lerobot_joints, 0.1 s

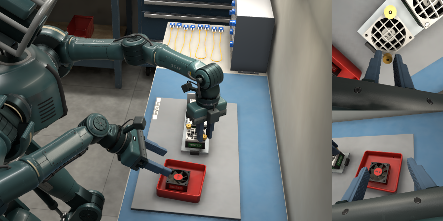R joints 128 68 -117 134 -123 55 65, 483 -214 135, 80 20 -57, 24 -97 0, 68. L joints 100 -5 -92 38 -82 96 168, 585 -8 68, 1 0 -100, 82 57 1, 22. Torso joints 297. Base. Camera 563 -1094 917, -7 81 -58, 99 10 2
{"right_j1.pos": 127.6, "right_j2.pos": 68.3, "right_j3.pos": -117.1, "right_j4.pos": 133.9, "right_j5.pos": -123.0, "right_j6.pos": 54.7, "right_j7.pos": 65.2, "right_grip.pos": 62, "left_j1.pos": 99.6, "left_j2.pos": -5.2, "left_j3.pos": -91.9, "left_j4.pos": 37.6, "left_j5.pos": -82.2, "left_j6.pos": 95.7, "left_j7.pos": 167.6, "left_grip.pos": 20, "t1.pos": 297.1, "forward.pos": 0.0, "left.pos": 0.0, "turn_left.pos": 0.0}

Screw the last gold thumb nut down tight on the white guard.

{"right_j1.pos": 127.6, "right_j2.pos": 68.3, "right_j3.pos": -117.1, "right_j4.pos": 133.9, "right_j5.pos": -123.0, "right_j6.pos": 54.7, "right_j7.pos": 65.2, "right_grip.pos": 62, "left_j1.pos": 99.6, "left_j2.pos": -5.1, "left_j3.pos": -91.8, "left_j4.pos": 37.7, "left_j5.pos": -82.3, "left_j6.pos": 95.7, "left_j7.pos": 164.6, "left_grip.pos": 0, "t1.pos": 297.1, "forward.pos": -0.2, "left.pos": -0.1, "turn_left.pos": 0.0}
